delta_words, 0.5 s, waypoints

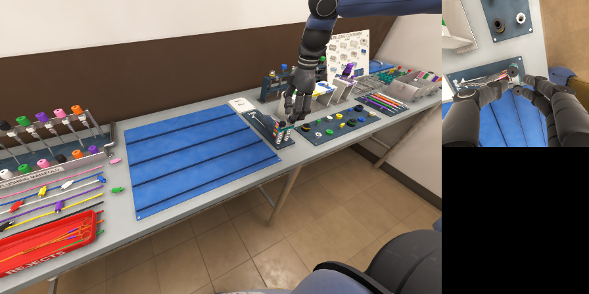R 272 389 583, 0 100 0, 15 0 -99, 26, tips 0 -25 176, 15 23 178, -15 24 179. Base. Head -14 44. Camera 537, 0 70 71, 100 0 0

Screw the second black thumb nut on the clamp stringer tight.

R left 24 down 18 near 10 ccw 32 open 1t500500500i500501500m500501500 B500500500 E501500
